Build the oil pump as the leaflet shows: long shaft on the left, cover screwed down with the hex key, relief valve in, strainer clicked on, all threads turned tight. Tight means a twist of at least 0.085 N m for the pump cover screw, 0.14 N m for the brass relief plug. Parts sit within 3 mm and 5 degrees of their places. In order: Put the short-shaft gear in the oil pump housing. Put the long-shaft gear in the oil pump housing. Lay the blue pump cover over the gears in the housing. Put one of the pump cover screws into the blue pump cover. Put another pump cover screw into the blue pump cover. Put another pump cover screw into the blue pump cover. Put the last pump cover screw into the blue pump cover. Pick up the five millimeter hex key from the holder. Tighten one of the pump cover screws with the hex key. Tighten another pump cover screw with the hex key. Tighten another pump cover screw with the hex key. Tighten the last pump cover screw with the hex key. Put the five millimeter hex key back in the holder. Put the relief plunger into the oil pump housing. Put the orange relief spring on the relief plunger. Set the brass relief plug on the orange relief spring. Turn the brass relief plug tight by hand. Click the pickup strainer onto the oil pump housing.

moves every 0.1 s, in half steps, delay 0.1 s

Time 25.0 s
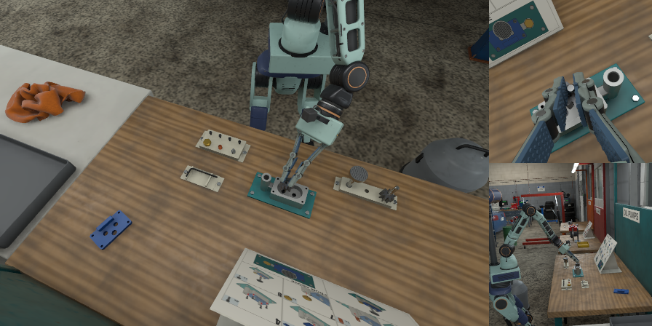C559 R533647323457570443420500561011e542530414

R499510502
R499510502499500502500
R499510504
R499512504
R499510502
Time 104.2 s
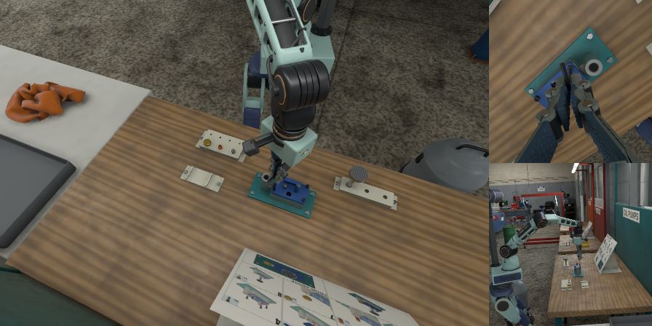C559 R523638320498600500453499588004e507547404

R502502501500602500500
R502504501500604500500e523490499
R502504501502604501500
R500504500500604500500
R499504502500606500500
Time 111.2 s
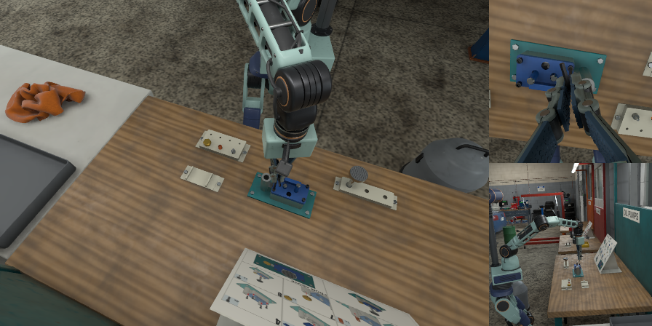C559 R523638320498600500400498496004e501553403

R498502499500588500500
R500502500500604500500
R500502500500604500500
R500502500500606500500
R500504500500604500500
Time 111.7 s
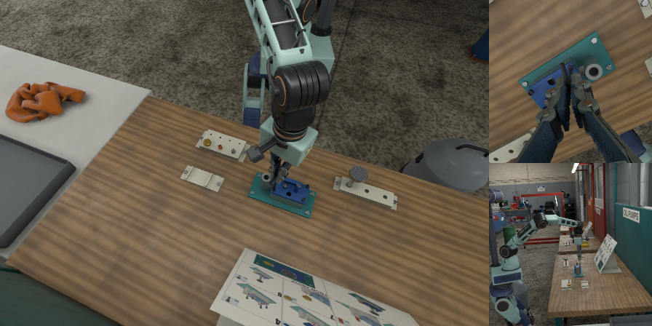C559 R523638320498600500437499577004e506548404

R500504500499602502500e521486498
R500504500499604502500
R500504500500604500500
R500504500500606500500
R500504500500604500500
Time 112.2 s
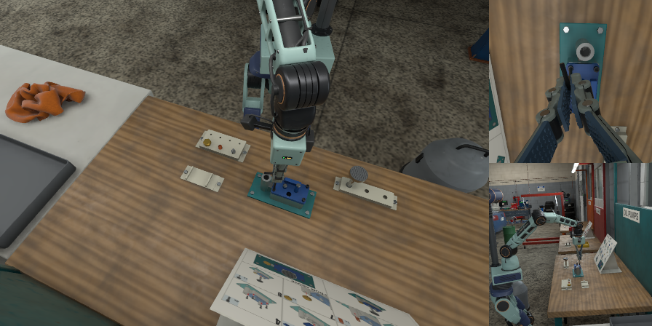C559 R523638321498600500529501596004e513544404

R500504500500606500500
R502504501500606500500
R502504499500602500500e522492496
R502504499500602500500
R501506498500606500500
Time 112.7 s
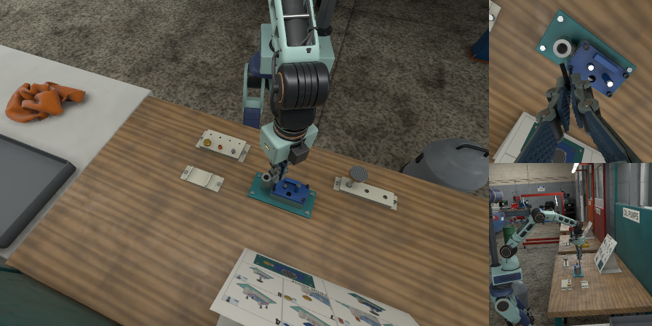C559 R523638321498600500593502537004e519541404

R502506499500604500500
R502506499500604500500
R502506501500606500500
R502506501499604502500e521496498
R502506499499604502500
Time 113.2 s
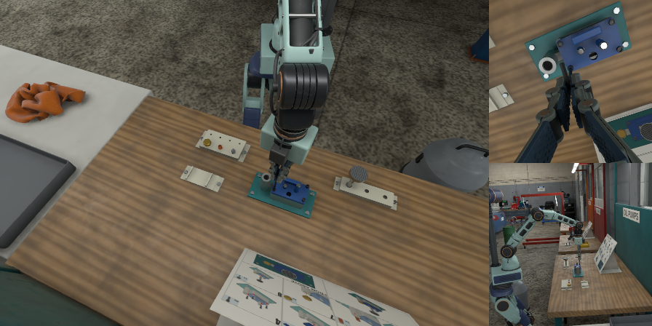C559 R523638321498600500575502434004e528539403

R501506498500604500500
R500506500500606500500
R500506500500604500500
R500506500499604502500
R501506498499602502500
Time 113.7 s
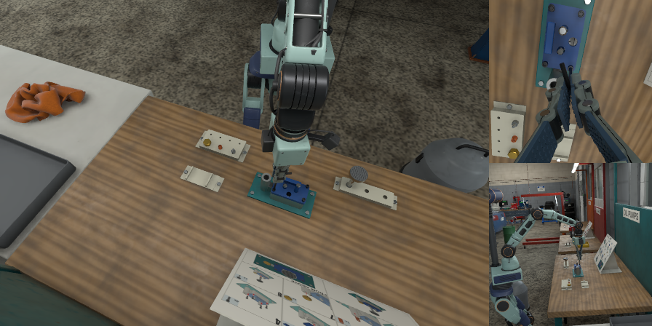C559 R523638321498600500496500400004e533538402

R500506500499606502500
R500506500499606502500e520500497
R500508500499606502500
R500508500500604500500
R500508500500604500500
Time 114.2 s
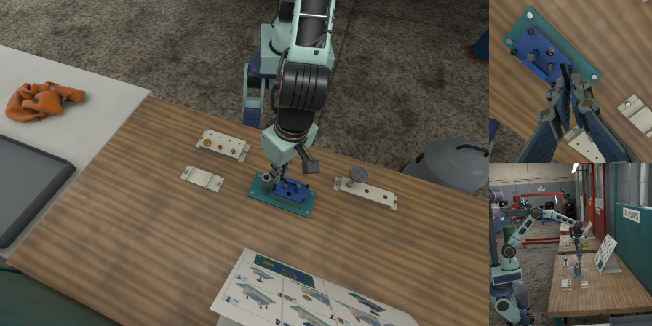C559 R523638320498600500410498457004e540538401

R500508500499596502500
R500508500499560502500
hold
R501508498502502501500
hold
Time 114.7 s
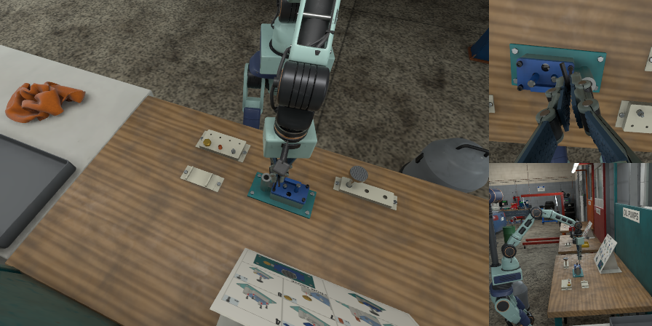C559 R523638320498600500400498503004e544538400

hold
R500498500500492500500
R500492500500478500500
R500490500500442500500
R500494500500408500500
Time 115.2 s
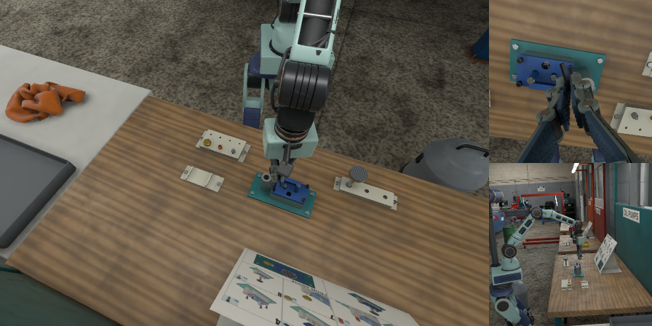C559 R523637320498600500400498490004e543538400

R500500500500392500500
R500500500500390500500
R500498500502390499500e469500505
R500498500502390499500
R500502500500388500500
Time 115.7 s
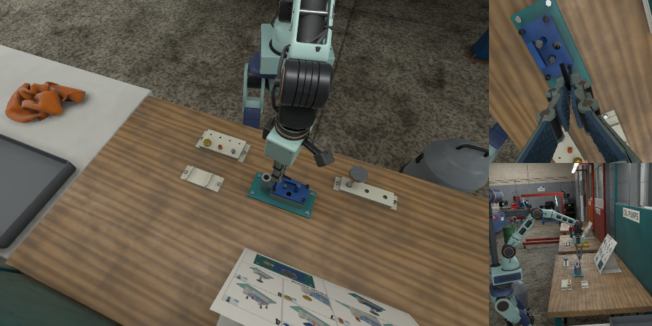C559 R523636320498600500466499406004e536538402

R500500500500390500500
R499498502502388501500
R500500500502390499500
R500502500501390498500
R500500500500390500500e470506504
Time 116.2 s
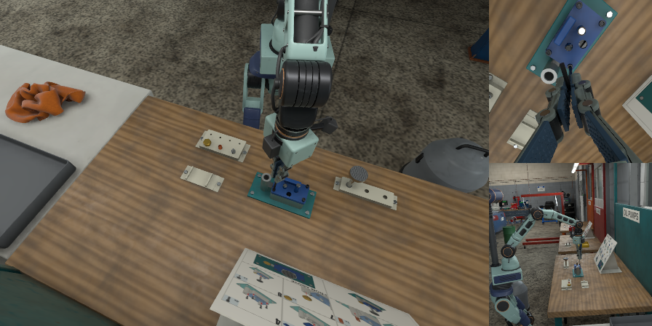C559 R523636320498600500556501417004e531538403

R500500500500390500500
R500500500502388501500
R500500500502390501500
R500500500500390500500
R500500500501390498500
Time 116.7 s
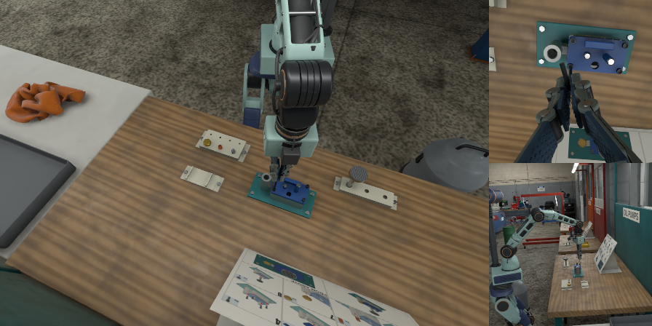C559 R523636320497600500598503517004e522540404

R500500500502390499500
R500500500502390501500e468512501
R500500500500388500500
R499500502500388500500
R500500500500390500500
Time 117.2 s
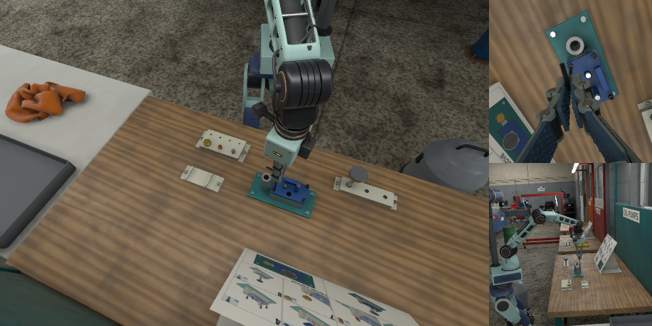C559 R523637320498600500544501590004e516542404

R500500500500390500500
R500500500500390500500
R500498500500390500500e469520499
R500500500500388500500
R498500499502390501500
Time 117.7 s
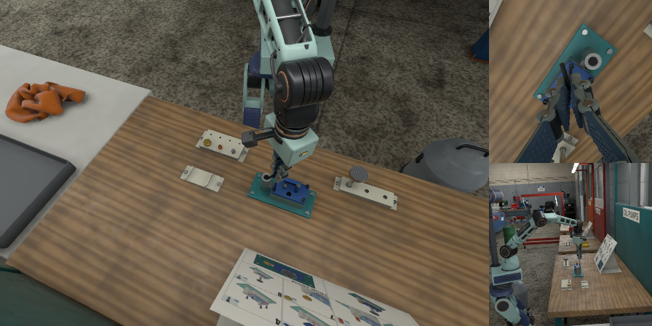C559 R523636320497600500444499583004e508546404

R500500500502390501500
R500500500500392500500
R499500502501398498500
R499502502501436498500
R500506500500476500500
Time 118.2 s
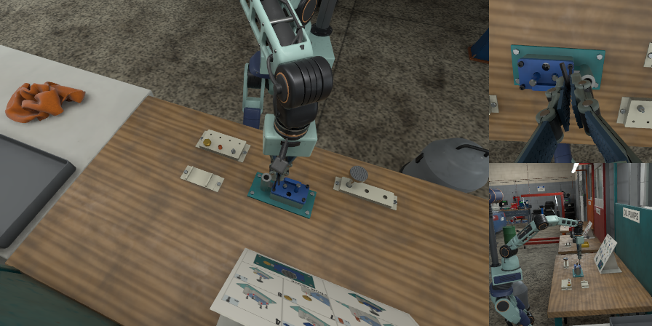C559 R523637320498600500400498500004e502551404

R500510500
R500512500
R500508500
R500504500
hold
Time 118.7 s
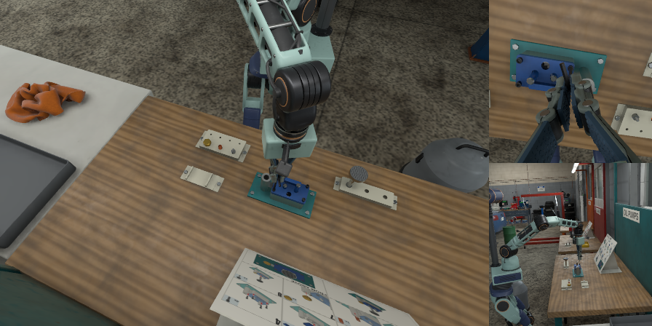C559 R523639320498600500400498496004e501553403

hold
R500502500500544500500e504496499
R500502500500588500500
R500502500500604500500
R500504500500606500500
R500504500500604500500
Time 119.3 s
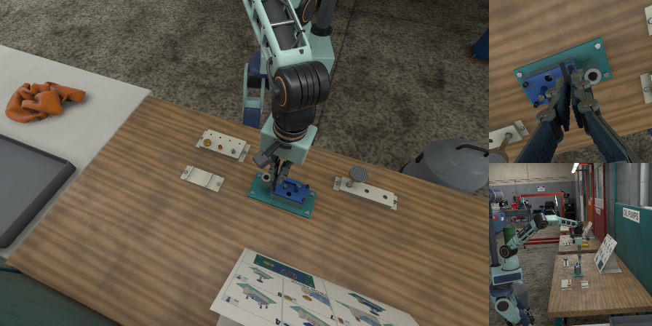C559 R523639320498600500416499555004e504550404

R500504500500604500500e523486499
R500504500502604501500
R500504500500604500500
R502504501499604502500
R502504501499604502500
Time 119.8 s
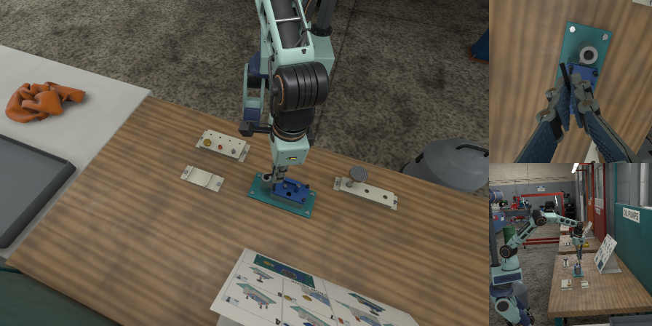C559 R522638321498600500500500600004e511545404

R500504500500604500500e522490496
R500504500500606500500
R500504500500606500500
R502506501500604500500
R502506501500604500500
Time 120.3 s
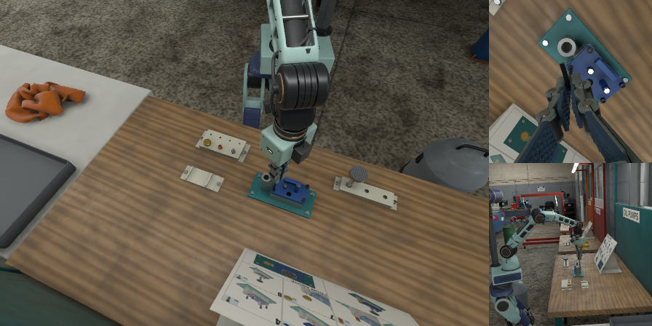C559 R523638321498600500584502554004e518541404

R502506501500602500500
R501506498500604500500
R501506498500606500500e521498494
R501506498500604500500
R500506500500604500500
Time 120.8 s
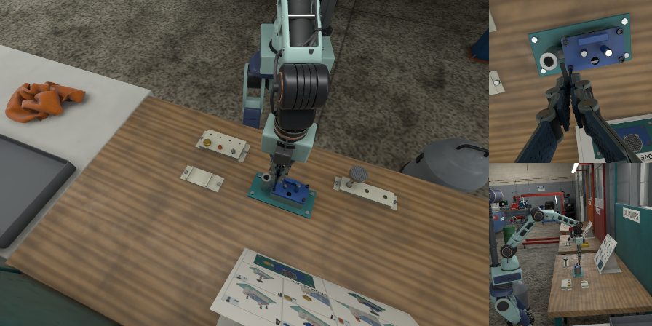C559 R523638321498600500591502459004e525539403

R502506501500604500500
R502506501499606502500
R502506501499604502500
R501506498500604500500
R501506498500606500500e519502493
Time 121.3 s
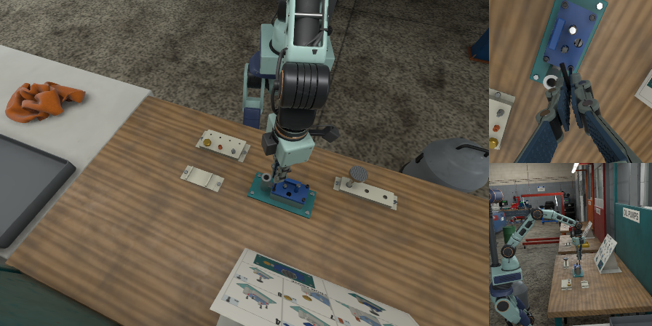C559 R523638321498600499517500401004e532538403

R500506500500606500500
R500508500500604500500
R500508500500604500500
R500508500501604502500
R500508500501604502500
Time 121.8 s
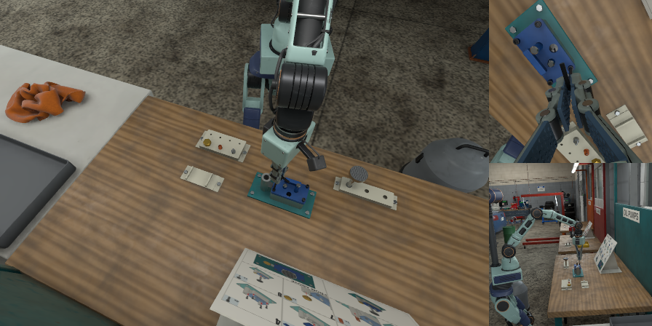C559 R523638320498600500420498440004e540538401

R500508500499604502500
R500508500499596502500
R500508500500560500500
R500508500502522501500
hold
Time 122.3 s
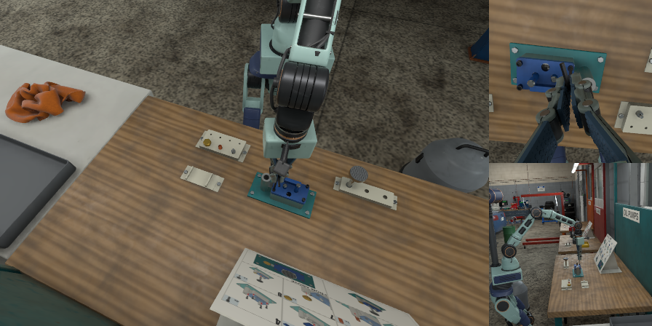C559 R523638320498600499400498503004e545538400

hold
R500498500500492500500
R500492500500478500500
R500490500502442501500e480496504
R500494500502408501500
